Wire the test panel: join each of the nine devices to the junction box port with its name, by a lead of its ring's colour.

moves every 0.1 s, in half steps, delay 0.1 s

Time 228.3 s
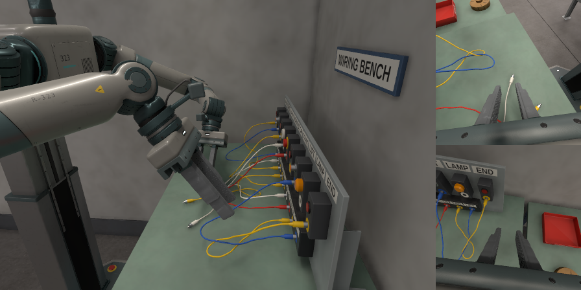C522 R502571351557582494489500401035e396522304 L479616447477581446408500539034e471558563

L464562441498548499500
L467566448498546499500
L476566460500538500500
L483562475500526500500
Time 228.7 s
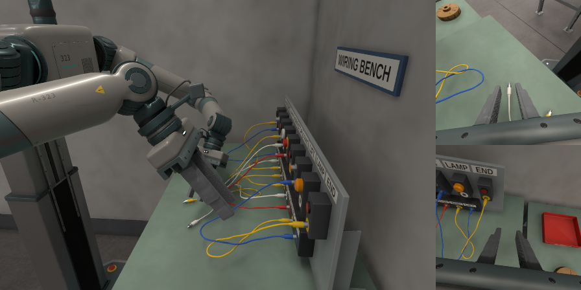C522 R501571351557582493489500401035e396522304 L473628437463581454422500563034e473563547

L490548489
L495526497
hold
hold
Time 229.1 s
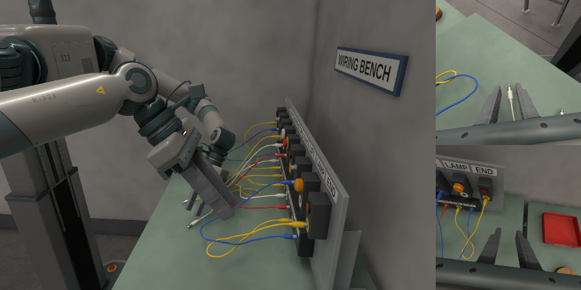C522 R501571351557582493489500401035e396522304 L472635434459581458428500569034e472566542

hold
hold
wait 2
R498496506 L499498504
hold
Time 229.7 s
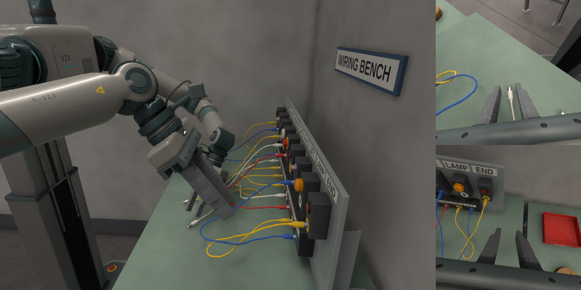C522 R501571351557582493489500401035e396522304 L472635434459581458428500569034e472566543

L499498504
hold
R498498503 L498498503
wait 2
L498520503
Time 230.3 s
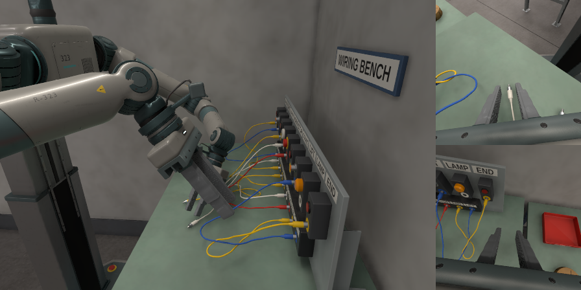C522 R501571352557582493489500401035e396522304 L472635435459581458428500569034e472566543

L498540503
L498550503
L499546504e492516487
L499536504
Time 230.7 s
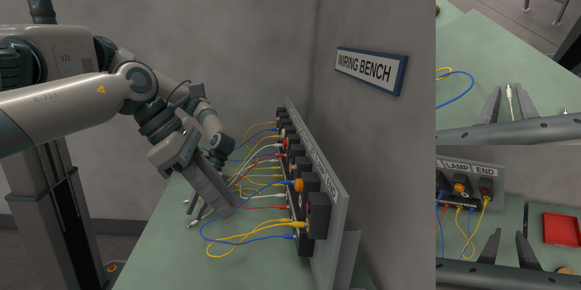C522 R501571352557582493489500401035e396522304 L472642435459581458428500569034e470570541

L498528503
L499516502
hold
L499500502
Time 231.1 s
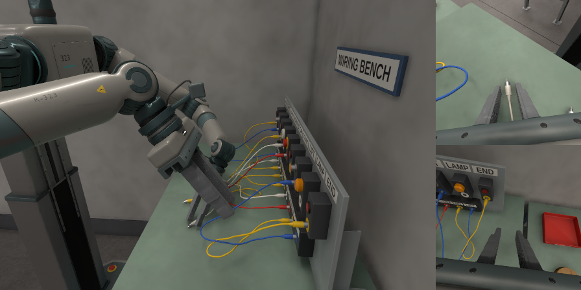C522 R501571352557582493489500401035e396522304 L472647435459581458428500569034e469571541

L499498502501500498466
hold
hold
hold
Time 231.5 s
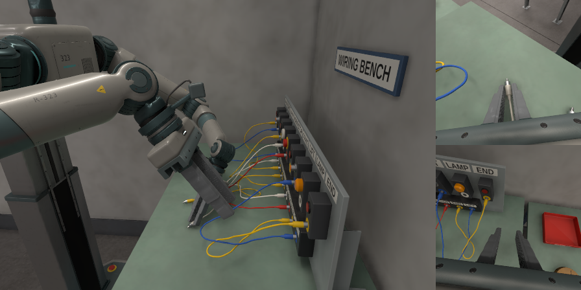C522 R501571352557582493489500401035e396522304 L472647435459581458428500569013e470571541

hold
hold
L499476502
L499450502498498499500
L500426500498488499500
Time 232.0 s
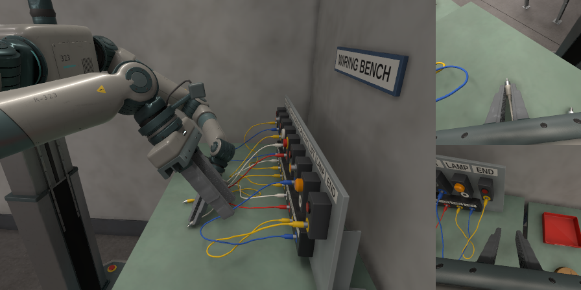C522 R502571352557582493489500401035e396522304 L472643435460581458428500569013e470569542

L503414499499474502500
L505406496499462502500
L508404495499456502500e512464544
L507404493499454502500
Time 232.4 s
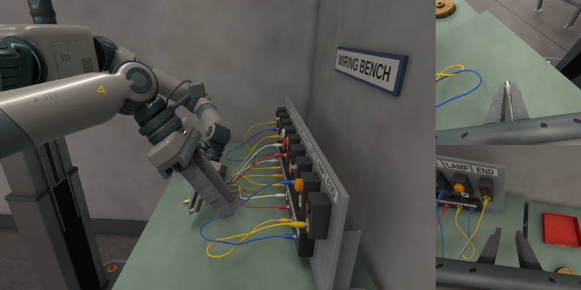C522 R501571352557582494489500401035e396522304 L473628434469581451416500554013e472564549

L510404492499454502500
L511406490499454502500
L514406490500454500500
L517406489500452500500
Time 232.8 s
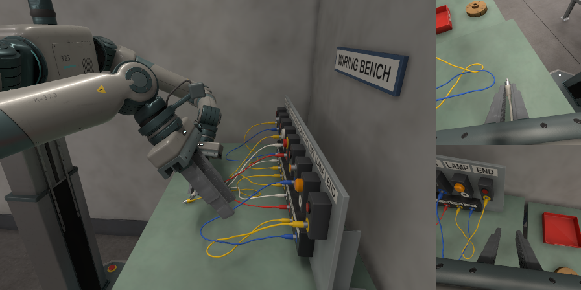C522 R501571352557582493489500401035e396522304 L475612432483581444404500529013e474558554

L519408489500452500500
L521408485499452502500
L524410482499452502500
L528412480500452500500
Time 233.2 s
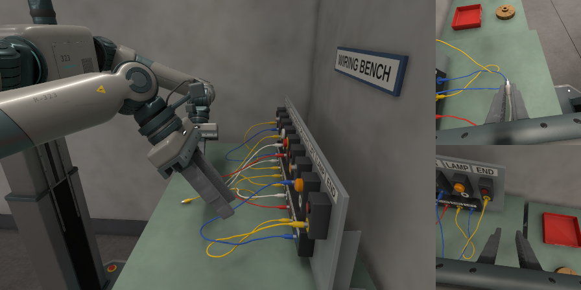C522 R501571352557582493489500401035e396522304 L479597430499581441400500500013e476554553

L532414476500452500500
L537418469500452500500
L542422465500452500500
L548432460500452500500
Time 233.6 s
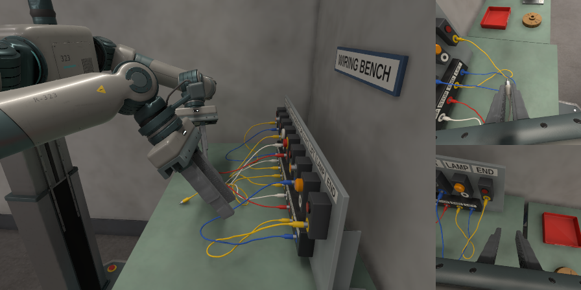C522 R501571352557582493489500401035e396522304 L486583425516581444404499472013e481549544

L557442453498452499500
L563460448498452499500
L566474445499452497500
L568492444501452498500
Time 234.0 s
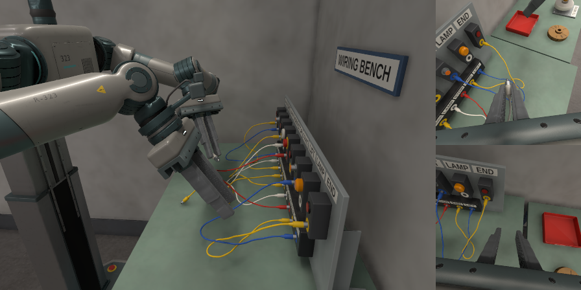C522 R501571352557582493489500401035e396522304 L496575416531581450416499446013e484545530

L569504445501452498500
L569518449500452500500
L570528455498452499500e491504415
L570538462499452497500
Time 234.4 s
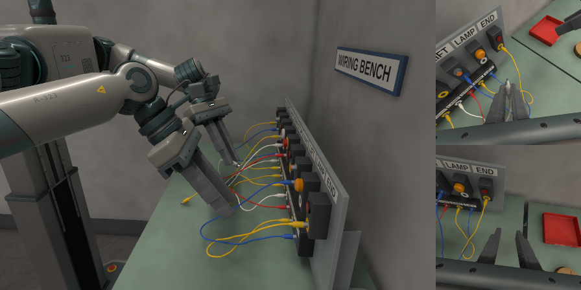C522 R501571352557582493489500401035e396522304 L509578406543582462434499425013e483545514

L571544468499452497500
L570550474499452497500
L571552479499452497500
L570554484501454498500
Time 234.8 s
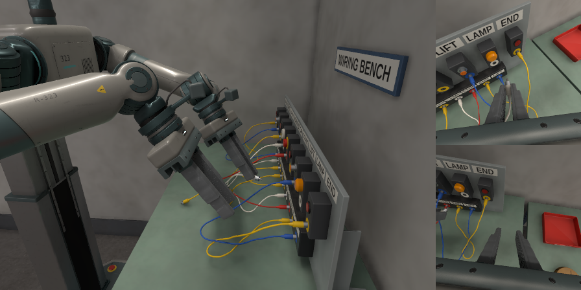C522 R501571352557582493489500401035e396522304 L521586401553581476459500409013e480547500

L570554488500454500500
L568552491500458500500
L563550495498462499500
L553542499499476497500
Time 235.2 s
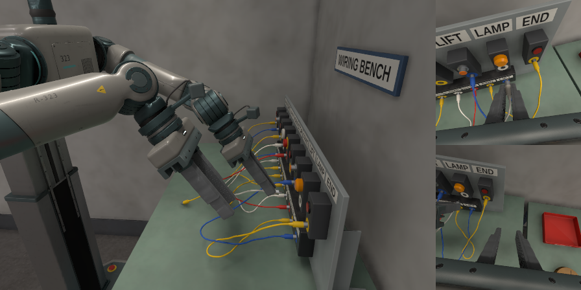C522 R501571352557582493489500401035e397522304 L534595398557581491484500401013e475548487

L542534501
L525520502
hold
hold
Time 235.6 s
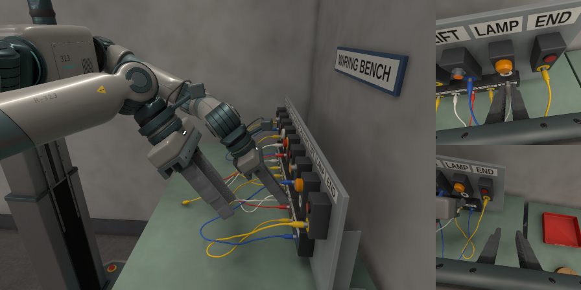C522 R502571352557582493489500401035e397522304 L539600398558581493489500401013e474549484

hold
L499498502
Le500492493
hold
hold
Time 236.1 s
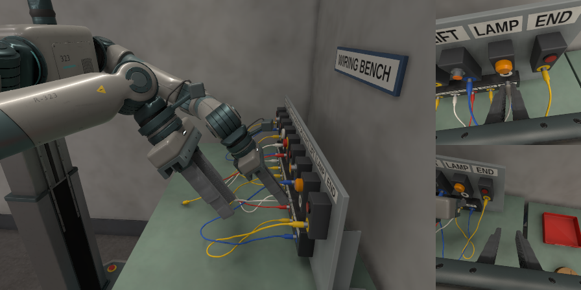C522 R501571352557582493489500401035e396522304 L539600398559581493488500401013e474548484

hold
L507498504
L517498504
L522498503
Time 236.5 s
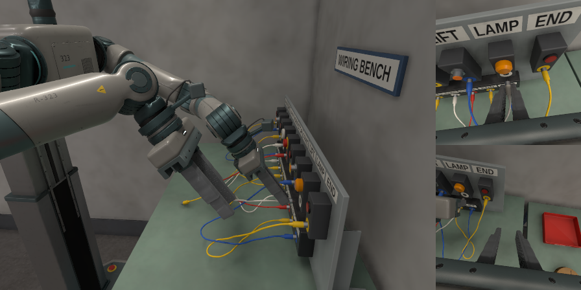C522 R501571352557582493489500401035e397522304 L540600398558581493489500401013e474548483

L522496500
L523496501
L526496500
L529496500
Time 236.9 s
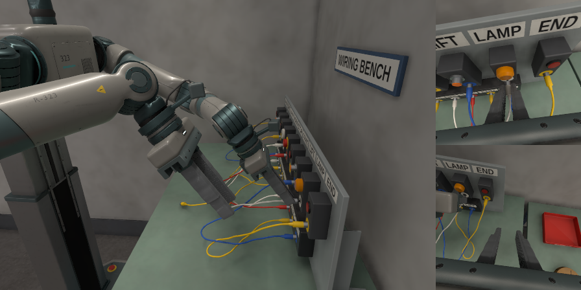C522 R501571352557582493489500401035e397522304 L544600398558581494489500401013e473546481

L531496501
L526496500
hold
hold
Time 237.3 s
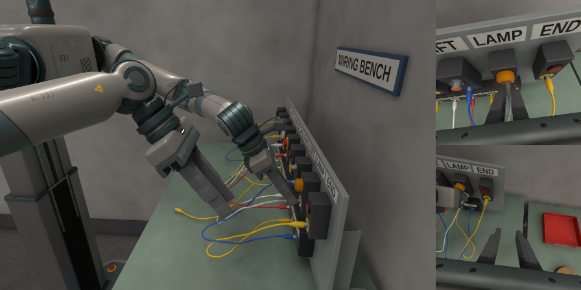C522 R501570352557582493489500401035e397523304 L545600397556583494489501401013e473545479

hold
hold
hold
L509498504
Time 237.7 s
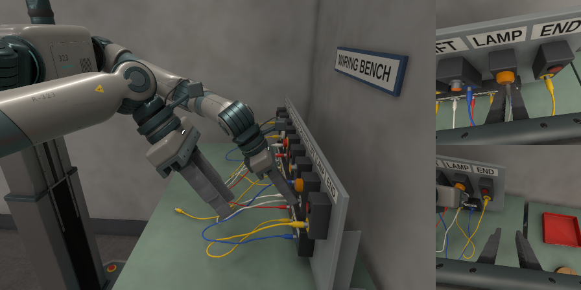C522 R501570352557582493489500401035e397523304 L545600397555583494489501401013e473545479

L497498505
L494498506
hold
R495494504500500500500
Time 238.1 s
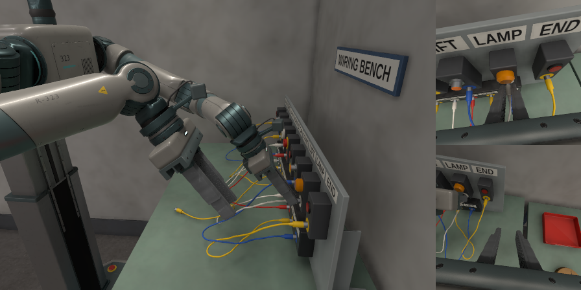C522 R502571352557582494489500401035e397523304 L545600397558581493488500401013e474547482

hold
hold
L497496505500498500500
L495496504500498500522
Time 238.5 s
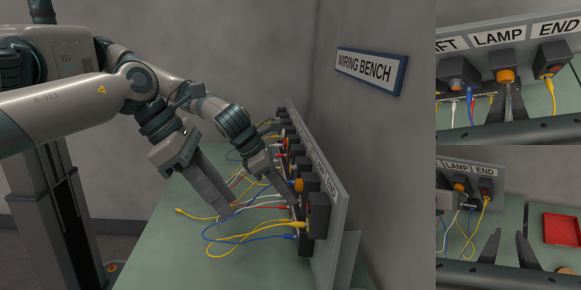C522 R502571352557582494489500401035e397522304 L545600397558581493488500401013e474547482

hold
hold
hold
R494504517500498500500 L490488512
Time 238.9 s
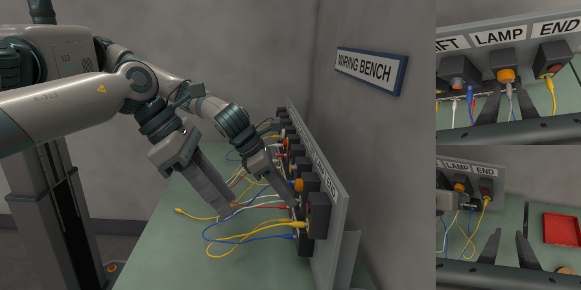C522 R501570352557582494489500401035e397522304 L544600398558581494489500401035e473547482

R484514542500496500500 L478468531e518496535
R476522566500486500500 L466452559e530498567
R474524576500472500500 L463446590
R474524576500460500500 L464450615
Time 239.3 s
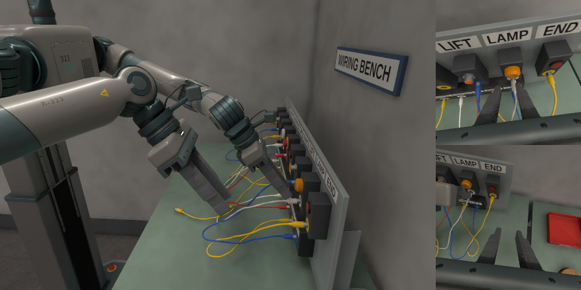C522 R499574360557582498496500400035e398524305 L540594405559581493489500401035e478547492

R473524575500454500500 L468456627
R474524574500452500500 L472462632e522506624
R474526574500452500500 L475466634e516502625
R474526574501452498500 L477468638501500503500e511500626
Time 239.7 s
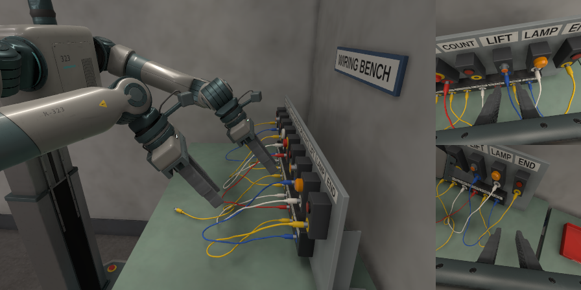C522 R495578373556582513524500403035e397526304 L535587427559580493489500401035e482549514

R473526575501452498500 L479472639e505500625
R471526574500452500500 L481474640e498500625
R471526574500452500500 L481476640e491498623
R472526572500452500500 L483478639e486494624
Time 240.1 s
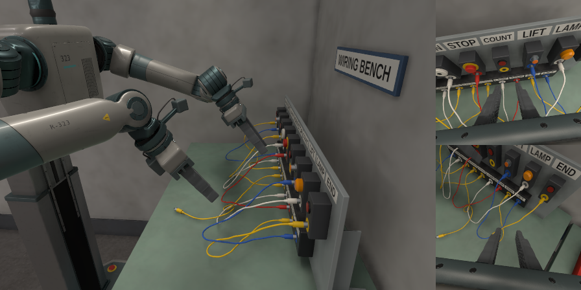C522 R490583385550582529550500414035e397527305 L532582450558581493488499401035e482549537

R470528571500452500500 L483478639
R470528571502452501500 L483478639
R470528571502452501500 L483480639
R470528571501452498500e535514516 L486480639
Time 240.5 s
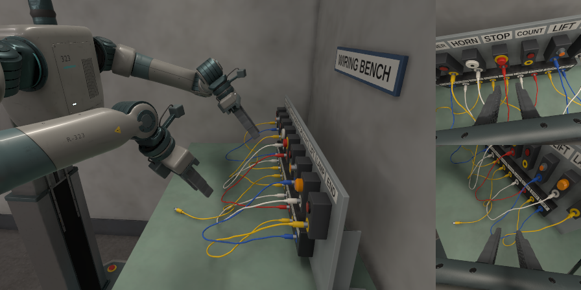C522 R485589397539582542573500431035e401530307 L529579474558581493488499401035e477548559

R469528570501452498500 L486482639
R469528570501454498500 L486482639e445472624
R468530567500454500500 L486482639
R468532567500452500500 L487482637
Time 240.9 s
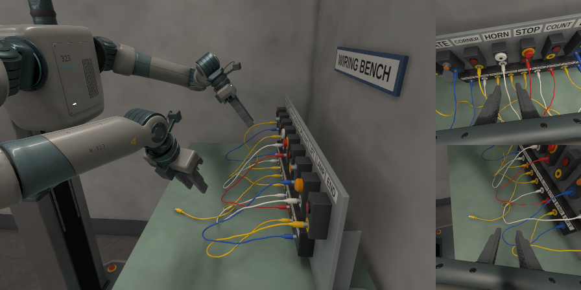C522 R480594409527581552589500454035e407533310 L527576497558581493489500401035e468544581

R469532566500452500500 L487484637501500503500
R469532566500452500500 L489484638
R469532563500452500500 L489484638
R467534562500452500500 L489484638
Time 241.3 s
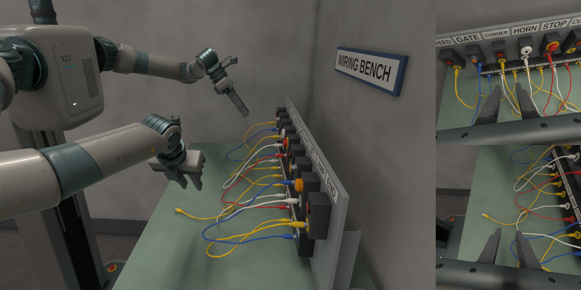C522 R475600420511581557598500482035e416538315 L526573521557582493488500401035e453538601

R467534562502452501500 L487484637e402452592
R468536560500454500500 L488486628e408446579
R469536559500454500500 L490486615e418450564
R468538556500454500500 L492492586
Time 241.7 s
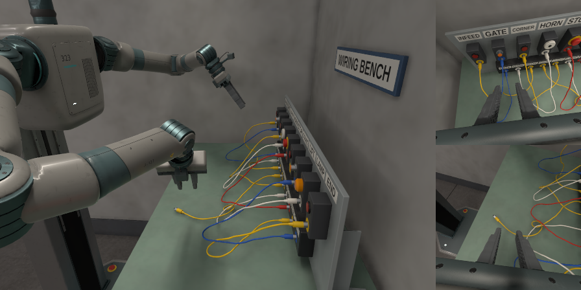C522 R470606431494581558599500510035e425543322 L524571543557582493489500401035e436530616

R470538554500452500500 L494494549
R470540554500452500500
R471542552500452500500
R470544550500452500500e556526568
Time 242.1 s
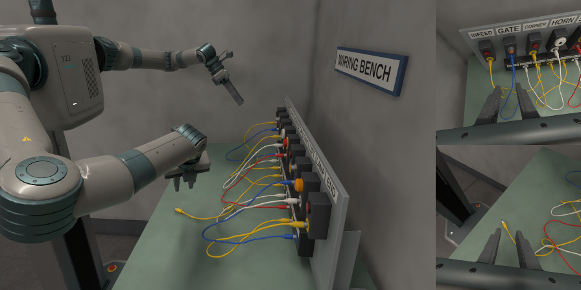C522 R465614441478581554592500538035e435549333 L523571550557582493488500401035e431527619

R471544548502454501500
R473546545501454498500
R474550543501454498500
R475554539500452500500
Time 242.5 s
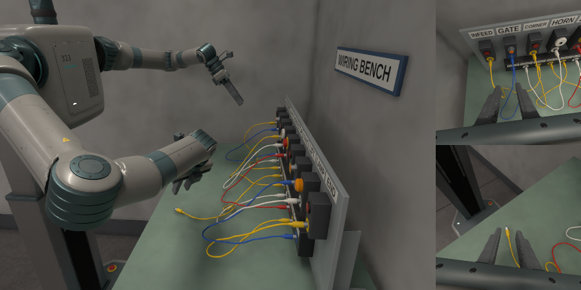C522 R461622449463581546578500562035e443554345 L523571550557582493489500401035e431527619

R478558534500452500500
R482558524500460500500
R486556517500474500500
R492542509
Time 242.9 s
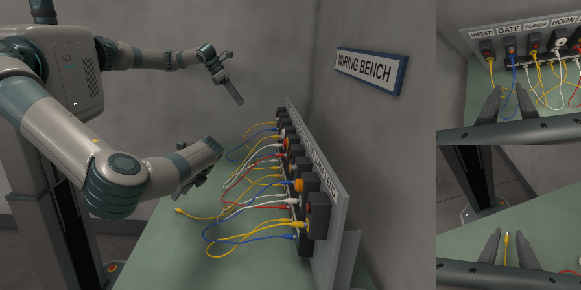C522 R458632454453581536561500579035e449560357 L524571550557582493489500401035e431527619

R494524501
R496510499501498498500
R497502498
hold
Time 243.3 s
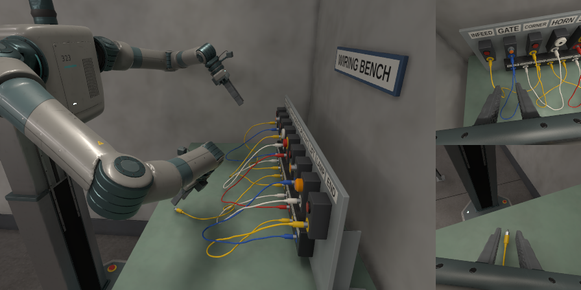C522 R457635454452581535559500581035e449562359 L523571550557582493489500401035e432527619

hold
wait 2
R498498496 L498496496
R499498494 L497496493
hold
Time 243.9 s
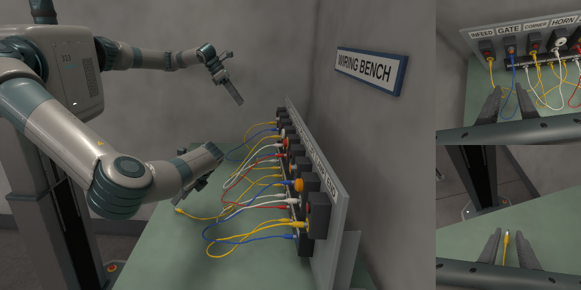C522 R457635454452581535559500581035e449561358 L523571549557582493489500401035e432527619

hold
L497498498
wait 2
R498520499
R498542499e498514513
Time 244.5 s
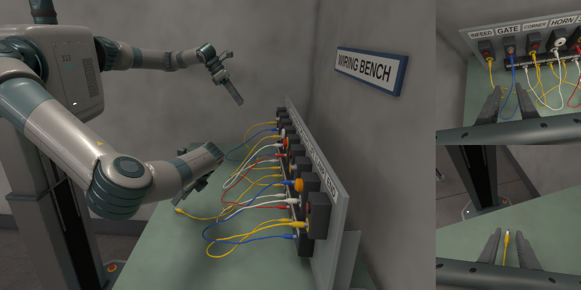C522 R458636454452581535559500581035e448562359 L523571549557582493489500401035e432527619

R496552499
R498546499
R498536499
R498528499
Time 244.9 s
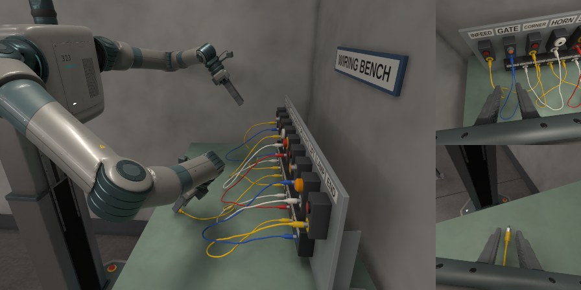C522 R458644454452581535559500581035e447565361 L523571549557582493489500401035e432527619

R498516499
hold
hold
R498500499498500499465
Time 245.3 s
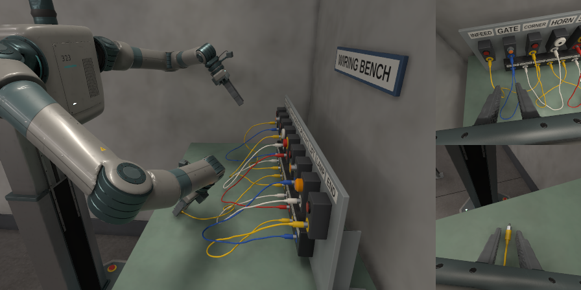C522 R458647454452581535559500581034e447566361 L523571549557582493489500401035e432527619

hold
hold
R497498498500500500500
hold
hold
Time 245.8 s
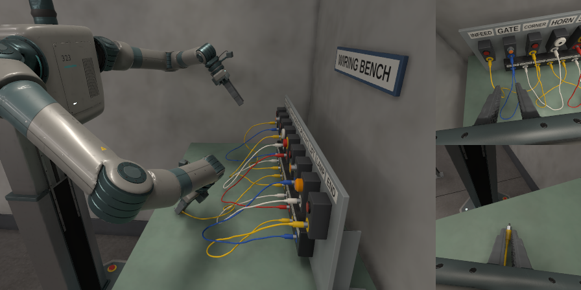C522 R458647454452581534559500581013e447566362 L523571549557582493489500401035e432527619

hold
R498476499
R500454500500502500500
R504434501500512500500
